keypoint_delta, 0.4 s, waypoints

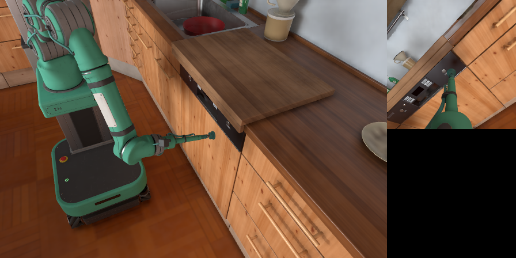R 84 677 659, 88 23 42, 24 55 -80, 40. Camera 1498, 1 70 71, 100 -2 0

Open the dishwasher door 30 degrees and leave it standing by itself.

R592524538
